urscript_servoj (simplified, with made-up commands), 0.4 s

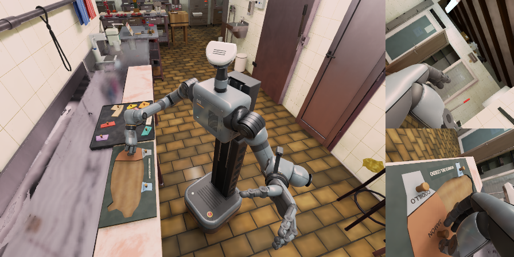R joints -3 50 -5 126 65 -65 -57, 510 -268 45, 42 -11 -90, 23 97 -2, 23, tips 17 27 123, 25 66 124, 6 67 124, -13 40 66. L joints -17 24 66 137 -129 42 -93, 396 504 436, 97 -18 17, -16 -98 -12, 96, tips 17 13 122, 29 -106 123, 6 -107 125, -18 -107 121. Torso joints 711. Base. Camera 638 558 874, -45 -60 -66, -80 60 -1
right: servoj([-0.0532, 0.8810, -0.0807, 2.1922, 1.1333, -1.1267, -0.9902])
right: rq_move(194)
right: set_thumb([0.017, 0.027, 0.123])
right: set_index([0.025, 0.066, 0.124])
right: set_middle([0.006, 0.067, 0.124])
right: set_ring([-0.013, 0.040, 0.066])
left: servoj([-0.2899, 0.4204, 1.1462, 2.3919, -2.2443, 0.7412, -1.6211])
left: rq_move(0)
left: set_thumb([0.017, 0.013, 0.122])
left: set_index([0.029, -0.106, 0.123])
left: set_middle([0.006, -0.107, 0.125])
left: set_ring([-0.018, -0.107, 0.121])
set_torso([0.711])
set_base([0.000, 0.000, 0.0000])

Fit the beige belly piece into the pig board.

right: servoj([-0.0635, 0.9119, 0.0498, 2.2280, 1.2008, -1.2020, -0.9479])
right: rq_move(189)
right: set_thumb([0.017, 0.026, 0.123])
right: set_index([0.025, 0.067, 0.124])
left: servoj([-0.2889, 0.4214, 1.1476, 2.3937, -2.2451, 0.7439, -1.6193])
